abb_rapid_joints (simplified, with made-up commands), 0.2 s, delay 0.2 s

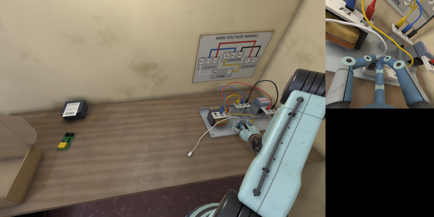R joints 75 57 119 137 71 -89, 251 -514 61, 77 -52 -37, -53 -84 10, 3, tips 0 -18 143, 4 4 146, -5 3 147. Torso joints 289. Base. Head -33 45. Camera 37 169 742, 59 -39 -71, -55 -83 0
MoveAbsJ [75.0,57.1,118.8,137.1,70.7,-89.1], v10, fine, tool0;
g_MoveTo 3.3;
Set_thumb [0.0,-18.1,142.6];
Set_index [3.5,3.8,146.2];
Set_middle [-5.0,2.7,147.4];
Set_torso [288.7];
Set_base [0.0,0.0,0.0];
Set_head [-33.5,45.2];

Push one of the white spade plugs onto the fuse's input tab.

MoveAbsJ [74.3,58.0,117.6,138.1,69.6,-89.4], v30, fine, tool0;
g_MoveTo 52.0;
Set_thumb [0.0,13.8,120.8];
Set_index [-37.7,-21.6,92.9];
Set_middle [38.2,-22.5,90.5];
Set_head [-33.4,45.2];
